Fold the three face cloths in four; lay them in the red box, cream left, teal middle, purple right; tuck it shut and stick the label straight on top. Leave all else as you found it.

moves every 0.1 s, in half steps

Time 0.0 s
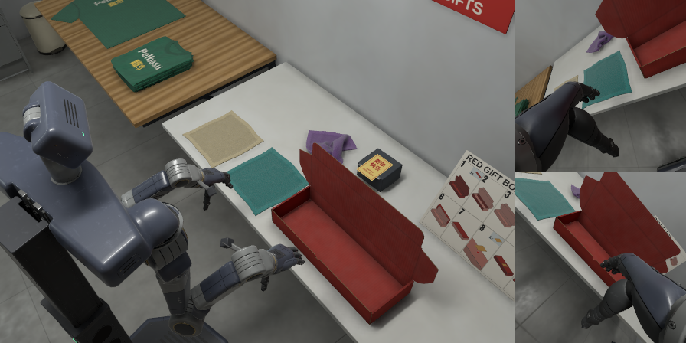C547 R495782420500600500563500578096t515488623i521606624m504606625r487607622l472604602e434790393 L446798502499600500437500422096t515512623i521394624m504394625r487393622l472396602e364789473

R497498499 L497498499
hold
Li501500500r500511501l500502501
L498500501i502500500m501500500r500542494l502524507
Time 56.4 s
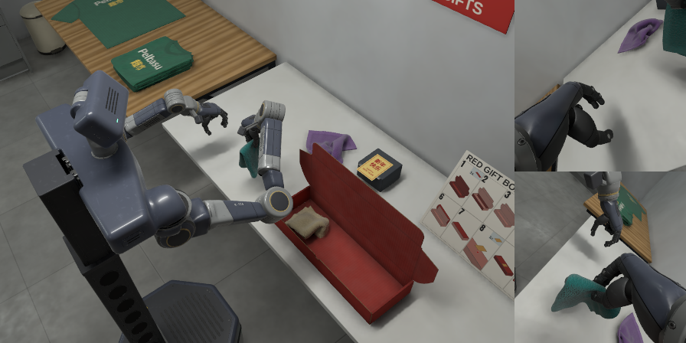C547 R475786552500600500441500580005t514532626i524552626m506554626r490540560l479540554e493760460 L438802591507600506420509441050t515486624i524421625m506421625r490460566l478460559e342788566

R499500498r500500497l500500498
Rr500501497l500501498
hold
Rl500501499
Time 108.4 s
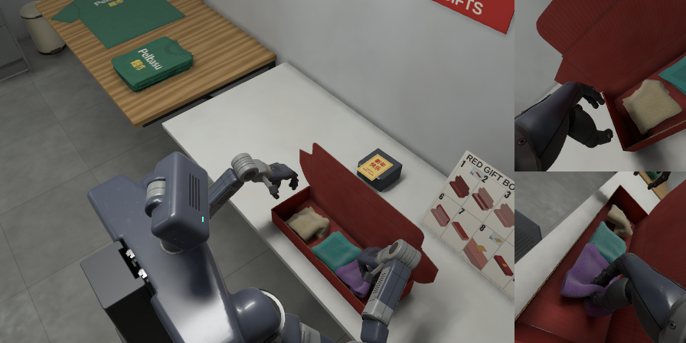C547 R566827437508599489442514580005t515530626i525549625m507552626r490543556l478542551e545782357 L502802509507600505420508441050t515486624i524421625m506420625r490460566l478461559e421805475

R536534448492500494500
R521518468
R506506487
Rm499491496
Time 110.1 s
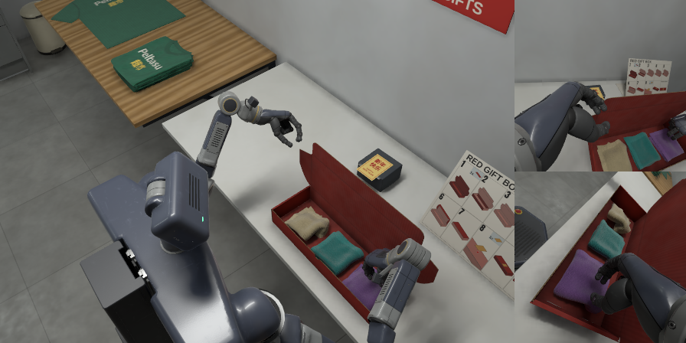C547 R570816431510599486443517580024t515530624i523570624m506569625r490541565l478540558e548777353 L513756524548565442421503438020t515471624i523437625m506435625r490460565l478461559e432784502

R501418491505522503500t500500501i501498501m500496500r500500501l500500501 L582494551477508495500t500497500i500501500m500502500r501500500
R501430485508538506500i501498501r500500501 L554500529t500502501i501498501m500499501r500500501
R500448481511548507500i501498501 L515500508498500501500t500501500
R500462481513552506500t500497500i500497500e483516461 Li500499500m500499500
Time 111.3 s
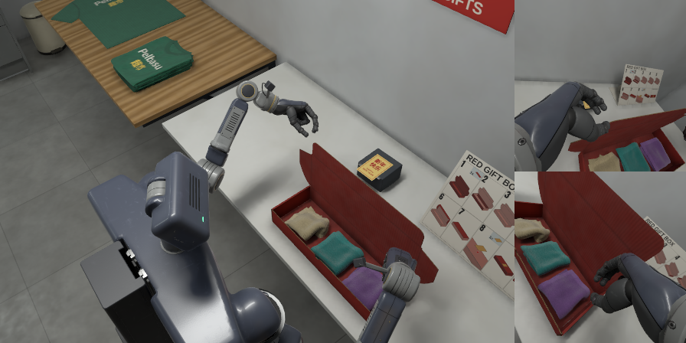C547 R572790422492598515545490589020t515529624i523565625m506565625r490540566l478539559e535788336 L524755531547558433419498442020t515471624i524436625m506435625r490460566l479461559e439776505

R506472479518552511500e474522492
R507466477521550512500
R510456473523546513500 L499498498
R518438471529538518500
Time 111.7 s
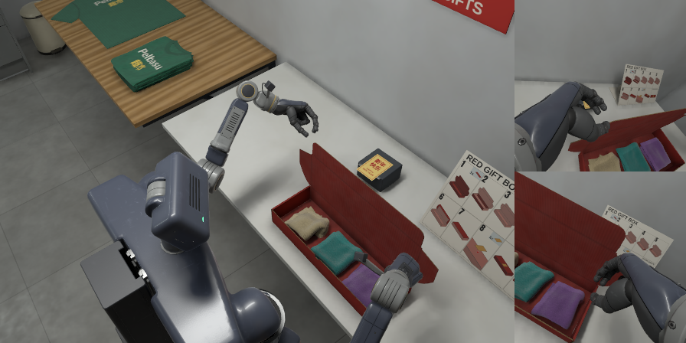C547 R574782417492594534576483563020t515529624i523565625m506565625r490540566l478539559e529793334 L524755531547558433419498442020t515471624i524436625m506435625r490460566l479461559e439776505

R526422470535528522500
R534414482535510531500
R543416496533494537500
R554430512531488543500e557444515
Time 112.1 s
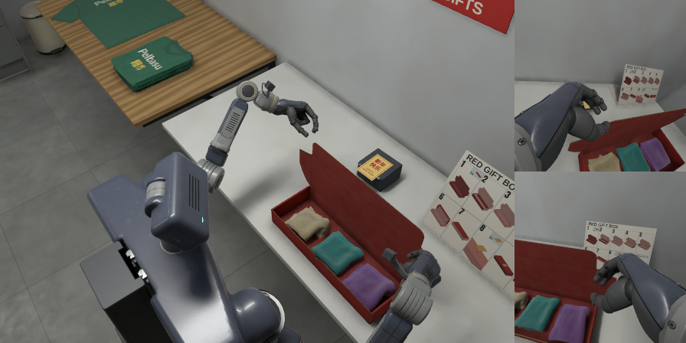C547 R581763415476578558585488551020t515529624i523565625m506565625r490540566l478539559e536787335 L524755530547558433419498442020t515471624i524436625m506435625r490460566l479461559e440776505

R566448527528486541500e557444526
R579470550521488533500
R583488566514490523500
R551498546
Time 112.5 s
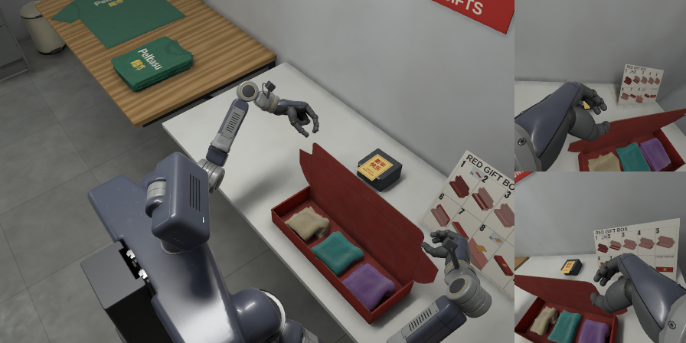C547 R597755425452558566581501558020t515529624i523565625m506565625r490540566l478539559e548774344 L524755530547558433419498442020t515471624i524436625m506435625r490460566l479461559e439776505

R513502515501500502500
hold
R496500495
hold
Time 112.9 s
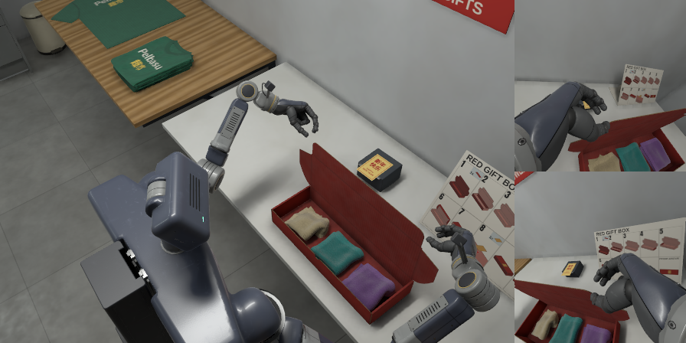C547 R599755427451557566581502559020t515529624i523565625m506565625r490540566l478539559e549773346 L524755530547558433419498442020t515471624i524436625m506435625r490460566l479461559e439777505

hold
R499502503
L498498501
hold
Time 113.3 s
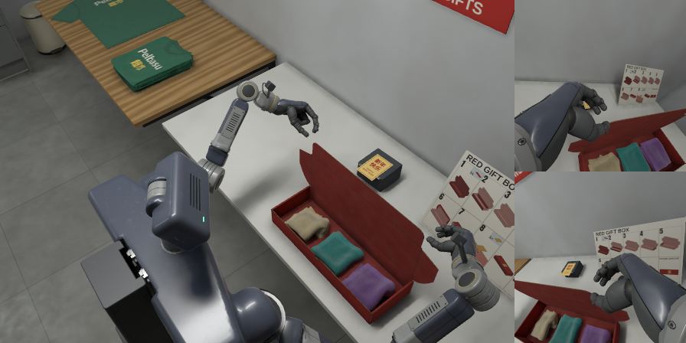C547 R599755427451558566581502558020t515529624i523565625m506565625r490540566l478539559e549773346 L524755531547558433419498442020t515471624i524436625m506435625r490460566l479461559e440776506

hold
hold
hold
R455506477487494485500t500491500i500508500m500509500
R411514460475490470500t500489500i500511500m500511500e477522457
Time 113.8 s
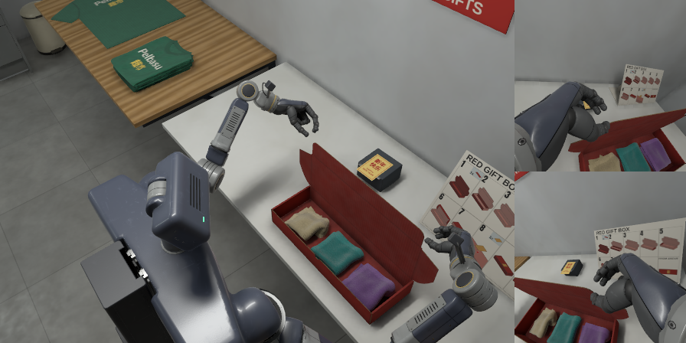C547 R595756425453562562580501560023t515528624i523566625m506566625r490540566l478539559e548774344 L525755531547558433419498442020t515471624i524436625m506435625r490460566l479461559e439776506

R401522474475486462500e473526463
R408532503478478459500e478526484
R420538533487470460500e480528504
R431542552497464465500e482530516 L501502502
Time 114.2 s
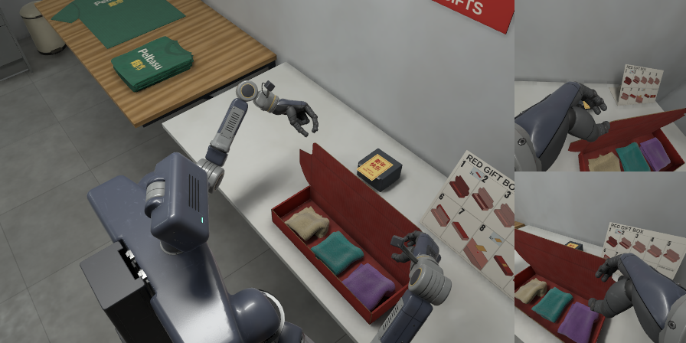C547 R576764425467583545568488572042t515519624i524575625m506575625r490540566l478539559e542781339 L524755531547558433419498442020t515471624i524436625m506435625r490460566l479461559e439776506

R436542557503458470500
R438540554506456473500
R438540554506456475500
R438544554507456477500
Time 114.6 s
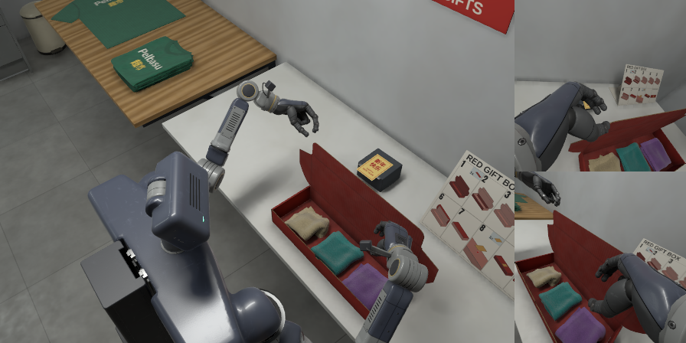C547 R563773437472588538537473589042t515518624i524576625m506576625r490540566l478539559e539787345 L524755531547558433419498442020t515471624i524436625m506435625r490460566l479461559e440776506

R437548559510454478500
R436554561511456477500
R436560563512458479500e485520530
R437564565513460481500e485516530
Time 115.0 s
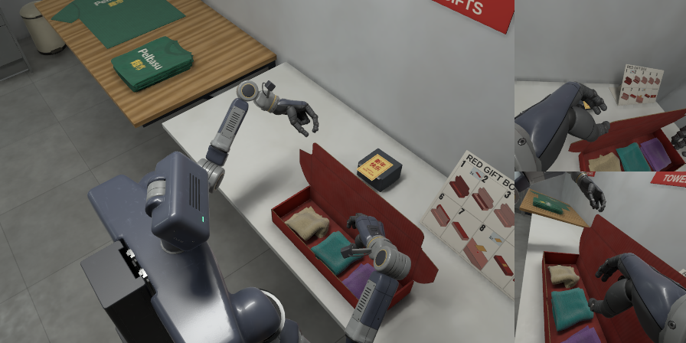C547 R549786451475590536500463593042t515518624i524576625m506576625r490540566l478539559e535793352 L524755531547558433419498442020t515471624i524436625m506435625r490460566l479461559e440776506

R442568566513462483500e485516537
R446570566514464485500e487514542
R450572567515464487500e490510545
R453574568517464488500e493504551
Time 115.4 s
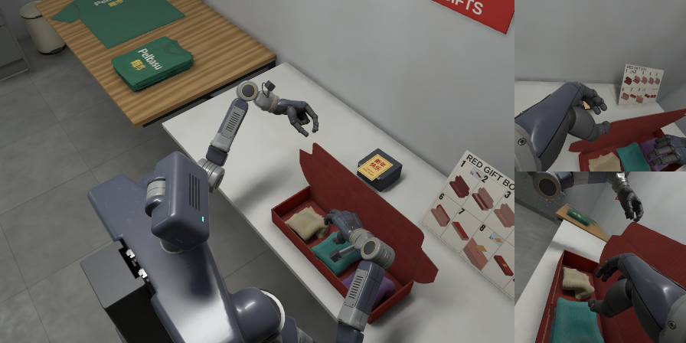C547 R537801467474589537469456584042t515518624i524576625m506576625r490540566l478539559e532795361 L524755531547558433419498442020t515471624i524436625m506435625r490460566l479461559e440776506

R455576567518466490500e495498556
R459572562516470492500
R476542535509482495500
R492512509503494497500
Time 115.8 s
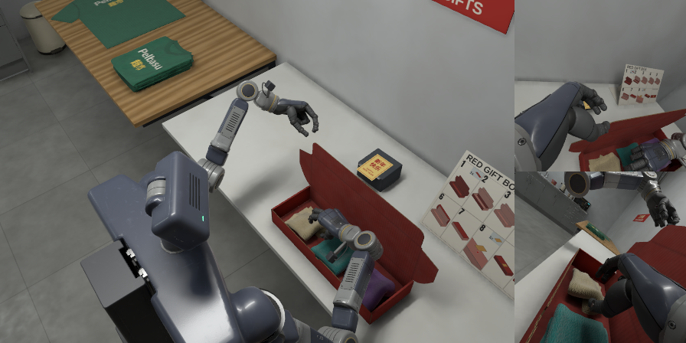C547 R528816480470587540450450571042t515518624i524576625m506576625r490540566l478539559e531795372 L524755531547558433419498442020t515471624i524436625m506435625r490460566l479461559e440776506

hold
hold
hold
hold
R499496498
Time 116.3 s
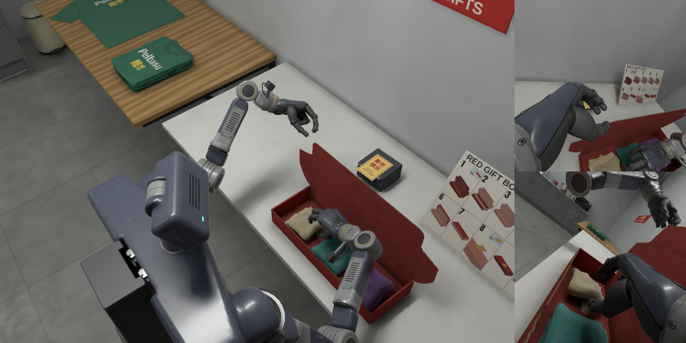C547 R528816480471587540449450570042t515518624i524576625m506576625r490540566l478539559e531795372 L524755531547558433419498442020t515471624i524436625m506435625r490460566l479461559e439776505

R499494496
hold
hold
hold
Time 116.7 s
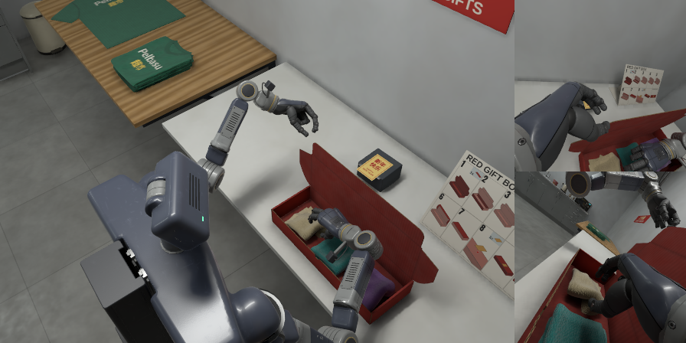C547 R528815479471587540449450570042t515518624i524576625m506576625r490540566l478539559e531795372 L524755531547558433419498442020t515471624i524436625m506435625r490460566l479461559e439776505

R494520502506500504500
R491540505511500507500
R488544508511500507500
R489538510508500506500
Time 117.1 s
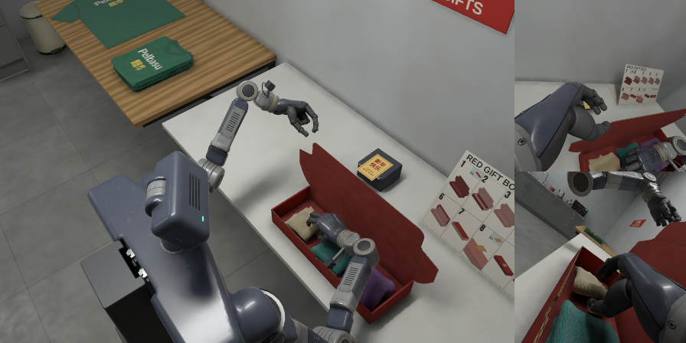C547 R526823481467582546452443567042t515518624i524576625m506576625r490540566l478539559e527797372 L524755531547558433419498442020t515471624i524436625m506435625r490460566l479461559e440776506

R490530509
R490522508
R490516508
R492514509
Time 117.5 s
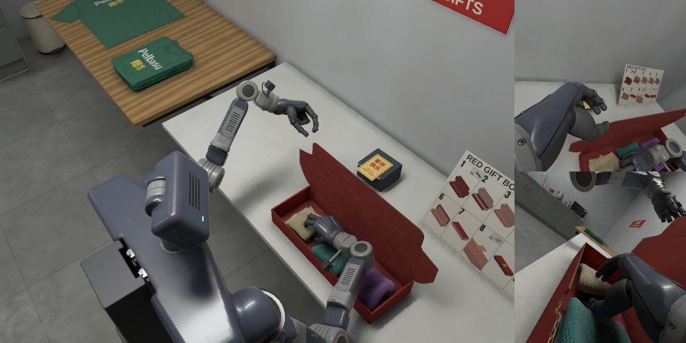C547 R524828484466582547452442566042t515518624i524576625m506576625r490540566l478539559e525798375 L524755531547558433419498442020t515471624i524436625m506435625r490460566l479461559e440776506

R496508506
hold
hold
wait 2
R499496496t500505500i500495500m500495500
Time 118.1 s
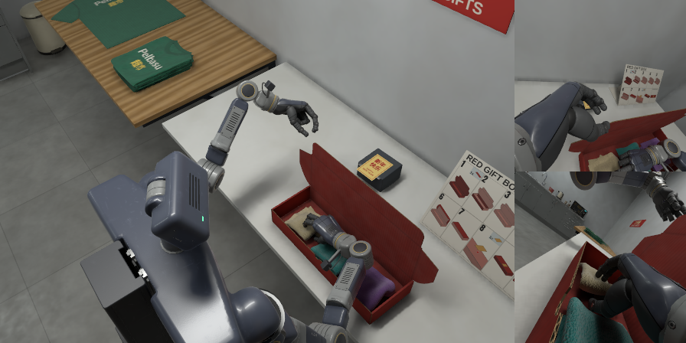C547 R524829485466582547452442566042t515518624i524576625m506575625r490540566l478539559e525798376 L524755531547558433419498442020t515471624i524436625m506435625r490460566l479461559e440776506

hold
R499496498t500505500i500495500m500495500
R499496498t500504500i500495500m500495500
R499496498t500504500i500495500m500495500
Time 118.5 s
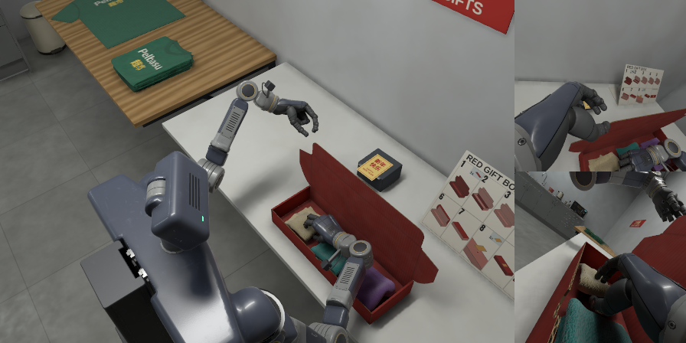C547 R524828485466582547452442566031t515524624i524570625m506570625r490540566l478539559e525798376 L524755531547558433419498442020t515471624i524436625m506435625r490460566l479461559e440776506

R499496498i500495500m500495500
R499494498t500504500i500495500m500494500
Rt500504500i500495500m500494500
R499496498t500504500i500495500m500494500
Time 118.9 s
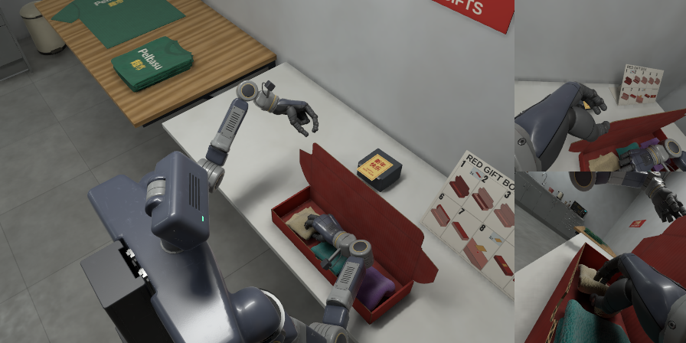C547 R524828485466582547452442566020t515528624i524563625m506564626r490540566l478539559e525798376 L524755531547558433419498442020t515471624i524436625m506435625r490460566l479461559e440776506

Rt500504500i500495500m500494499
Rt499504500i500495500m500494499
Rt499505500i500494500m500494499
R499498496t499505500i500494500m500495500
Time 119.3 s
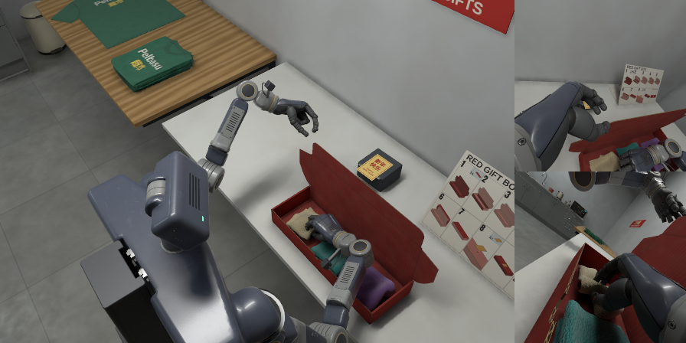C547 R524828485466582547452442566012t515531625i524558626m506558626r490540566l478539559e526798376 L524755531547558433419498442020t515471624i524436625m506435625r490460566l479461559e440776506

Rt500506500i500494500m500494500
Rt500507499i500493499m500494499
R499498498t500504499i500492499m500492499
Ri499492498m500492499
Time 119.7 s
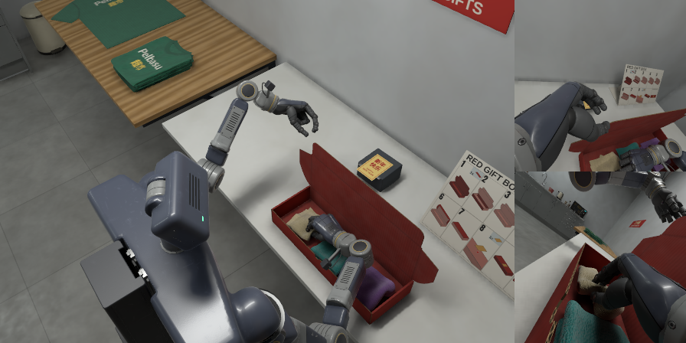C547 R524827485466582547452442566008t515531626i525554626m506555627r490540566l478539559e525798376 L524755531547558433419498442020t515471624i524436625m506435625r490460566l479461559e440776506

Rt500508498i498496499m500496498
Rt500516496i498494498m499495496r500500499l501500499
Rt501522494i497492497m499493495r500500497l501500497
Rt501523493i497490496m499491495
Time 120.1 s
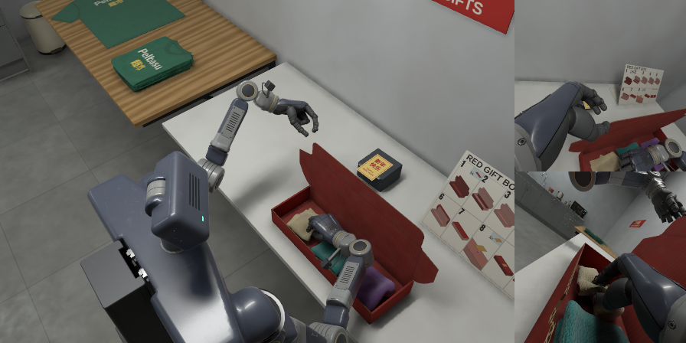C547 R524827485466582547452442566007t515531626i525552626m506554626r490540565l479540558e526798376 L524755531547558433419498442020t515471624i524436625m506435625r490460566l479461559e440776506

Rr500500497
R496486501492500494500r500500497l501500498
R492468509481500487500l501501498e533474510
R489456516475500483500r500500497l500501498
